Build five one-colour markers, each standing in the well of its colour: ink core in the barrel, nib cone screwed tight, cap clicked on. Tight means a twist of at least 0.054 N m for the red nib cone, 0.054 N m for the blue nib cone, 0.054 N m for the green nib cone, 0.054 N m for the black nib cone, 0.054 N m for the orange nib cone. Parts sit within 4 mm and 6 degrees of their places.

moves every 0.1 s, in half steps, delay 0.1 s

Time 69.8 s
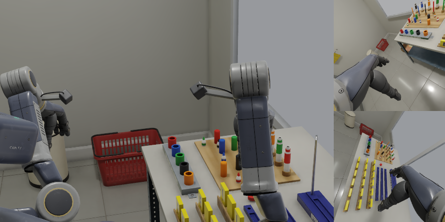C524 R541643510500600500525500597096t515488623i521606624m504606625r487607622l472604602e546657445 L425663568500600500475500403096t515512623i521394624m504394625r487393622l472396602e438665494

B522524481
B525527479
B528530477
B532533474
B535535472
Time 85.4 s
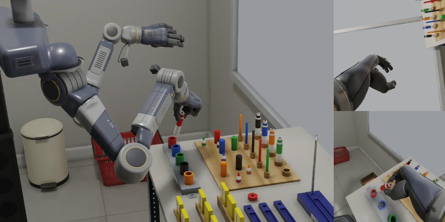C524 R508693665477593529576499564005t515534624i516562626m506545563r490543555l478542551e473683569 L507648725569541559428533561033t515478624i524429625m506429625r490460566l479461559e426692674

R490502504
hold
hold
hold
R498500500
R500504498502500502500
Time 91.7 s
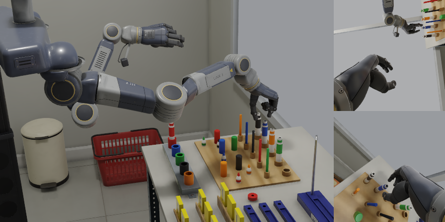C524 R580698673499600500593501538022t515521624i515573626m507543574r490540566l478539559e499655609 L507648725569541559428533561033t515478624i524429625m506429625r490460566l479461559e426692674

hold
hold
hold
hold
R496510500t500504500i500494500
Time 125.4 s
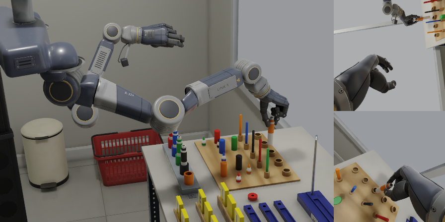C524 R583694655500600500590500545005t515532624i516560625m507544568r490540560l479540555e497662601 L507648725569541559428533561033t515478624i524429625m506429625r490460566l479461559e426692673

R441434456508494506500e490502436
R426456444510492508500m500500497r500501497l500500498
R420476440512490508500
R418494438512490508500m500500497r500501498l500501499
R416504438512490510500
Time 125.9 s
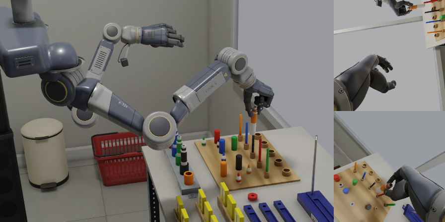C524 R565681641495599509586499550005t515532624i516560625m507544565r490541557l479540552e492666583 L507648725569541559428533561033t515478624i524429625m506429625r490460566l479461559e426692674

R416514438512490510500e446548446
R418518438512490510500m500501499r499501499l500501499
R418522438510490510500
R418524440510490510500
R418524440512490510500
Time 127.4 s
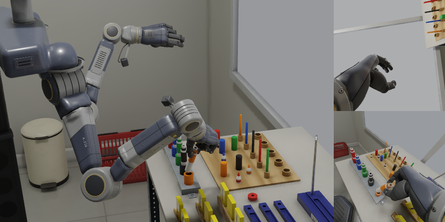C524 R518695605475592529575500566005t515532624i516560625m507545562r490543556l478542551e452695565 L507648725569541559428533561033t515478624i524429625m506429625r490460566l479461559e426692674

hold
hold
R498500500502500502500
R500504498504500504500
R502506496504500504500
R502506496
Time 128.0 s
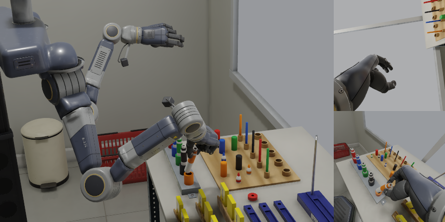C524 R517696605473592530575500566005t515532624i516560625m507545562r490543556l478542551e452695565 L507648725569541559428533561033t515478624i524429625m506429625r490460566l479461559e426692674

R502504496
R500502496498500498500
R498498500496500496500
R494496506492500492500
R488494510488500488500
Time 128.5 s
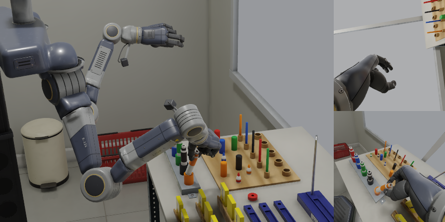C524 R518697604474592530575500566005t515532624i516560625m507545562r490543556l478542551e452695565 L507648725569541559428533561033t515478624i524429625m506429625r490460566l479461559e426692674

R486494512486500486500
R488496512488500488500
R488498510488500490500
R488498510488500490500
R490500510490500490500
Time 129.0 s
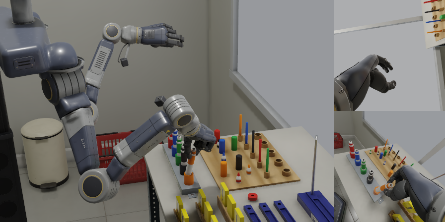C524 R516697606484597518575500566005t515532624i516560625m507545562r490543556l478542551e450697566 L507648725569541559428533561033t515478624i524429625m506429625r490460566l479461559e426692674

R490504510490500490500
R488504510492500492500
R490504508492500492500
R490506508492500492500
R490506508494500494500
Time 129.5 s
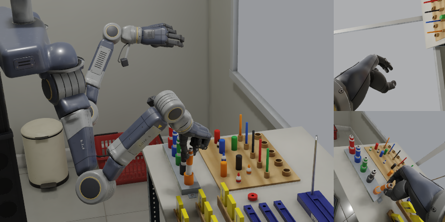C524 R514698608492599509575500566005t515532624i516560625m507545562r490543556l478542551e447699568 L507648725569541559428533561033t515478624i524429625m506429625r490460566l479461559e426692674

R492506508494500494500
R492506506494500494500
R492506506494500496500
R494508504496500496500
R496510502
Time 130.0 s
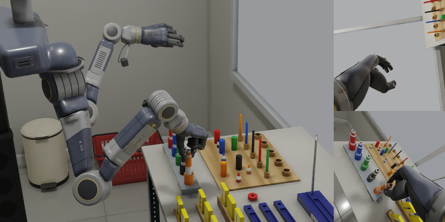C524 R513700610497600503575500566005t515532624i516560625m507545562r490543556l478542551e444701571 L507648725569541559428533561033t515478624i524429625m506429625r490460566l479461559e426692674

R496510502e490502500
R496510502
R498510500
R498508500
R496504502
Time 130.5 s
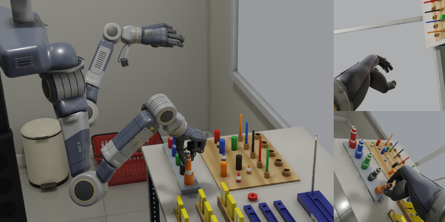C524 R513703610498600502575500566005t515532624i516560625m507545562r490543556l478542551e441703572 L507648725569541559428533561033t515478624i524429625m506429625r490460566l479461559e426692674

hold
R498498500
R498498500
Rt500509497i501491497
R498498502500502500500t500503499i500497499
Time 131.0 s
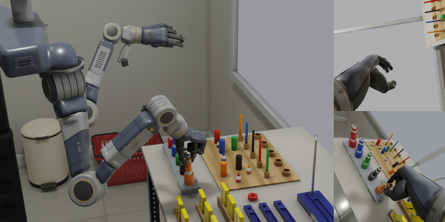C524 R513704610498600502575500566005t515532624i516560625m507545562r490543556l478542551e441703573 L507648725569541559428533561033t515478624i524429625m506429625r490460566l479461559e426692674

Rt500499500i500501500
R496498500500502500500t500498500i500502500
R496494500t500497500i500503500
R498474500500502500500t500496500i499504500
R500454502i499504500m500499505r500500503l500498504
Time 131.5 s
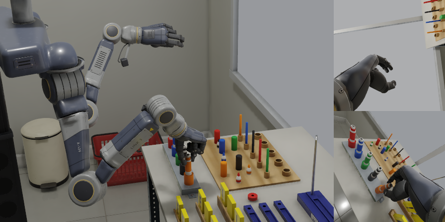C524 R513704610498600502576500565009t515530624i515563626m507545562r490543556l478542551e441703573 L507648725569541559428533561033t515478624i524429625m506429625r490460566l479461559e426692674

R512452508498502500500i500503500m500499504r500499503l500499503
R533460517498504500500m500499508r500498507l501498506
R557474528500506498500m500500505r500499504l501500503
R577488538500510498500l500500503
R585496544500512498500m499500502r500500502l500500502e568464506
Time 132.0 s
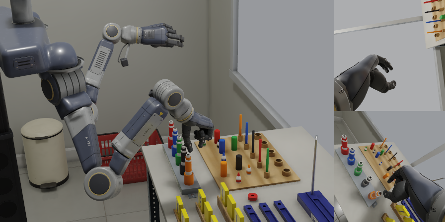C524 R521693613498600502579500562014t515527624i515567626m507543570r490541562l478540556e455695567 L507648725569541559428533561033t515478624i524429625m506429625r490460566l479461559e426692674

R587500543500512498500m499500502e564462512
R587504541498510498500m500500502r500500502
R587506541498510498500m500500502r500500502l501500501
R587506541500512496500m500500502
R587508541500512496500
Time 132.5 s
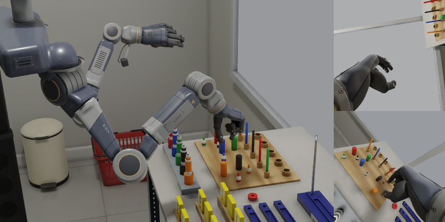C524 R546694625498600501584501554014t515527624i515567626m506543573r490541564l478540559e473685572 L507648725569541559428533561033t515478624i524429625m506429625r490460566l479461559e426692674

R587510541498510498500r500499501l500499501
R583512540498510498500e549458541
R565514532500508496500
R545518521500506496500
R522526509
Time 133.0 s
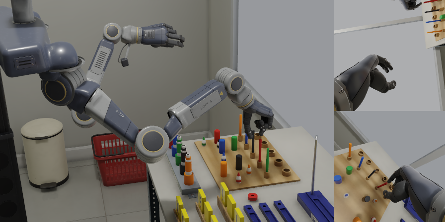C524 R569697636499600500589501545014t515527624i515567626m506543574r490540566l478539560e487675583 L507648725569541559428533561033t515478624i524429625m506429625r490460566l479461559e426691674

R504532502
R496524498
R496510498
hold
hold
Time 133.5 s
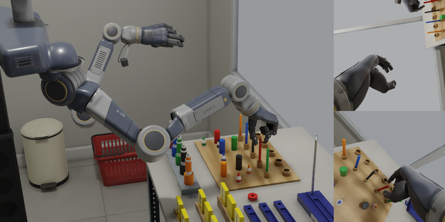C524 R572703637500600500590500544014t515527624i515567626m506543574r490540566l478539560e487677585 L507648725569541559428533561033t515478624i524429625m506429625r490460566l479461559e426692674

hold
R498498502t500505500i500494500
hold
R496498502t500505500i500494500
Rt500505500i501493500
Rt500505500i501494500
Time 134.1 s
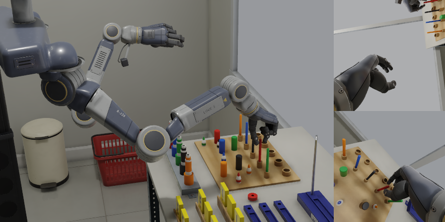C524 R572703637500600500590500544006t515531624i515562626m506543574r490540566l478539560e486677585 L507648725569541559428533561033t515478624i524429625m506429625r490460566l479461559e426692674

Rt500505500i501493500
Rt500505500i501493500
Rt500502499i500496498
Rt501506498i501493497m500500499r500501499l501501499
Rt501512496i501491496m500500497r500500497l501500497
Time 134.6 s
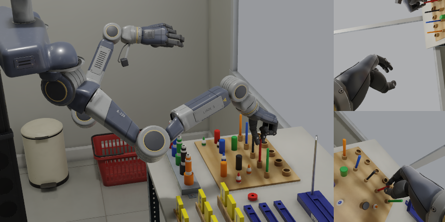C524 R572703637500600500590500544000t515535625i516554626m506543574r490540566l478539560e486677585 L507648725569541559428533561033t515478624i524429625m506429625r490460566l479461559e426691674

Rt502515495i502492496l501500497
Ri501493497m500500497r500500497l501500497
Rt502514496i501493497m500500497r500500497l501501497
Ri501493497m500500497r500500497
R498494502
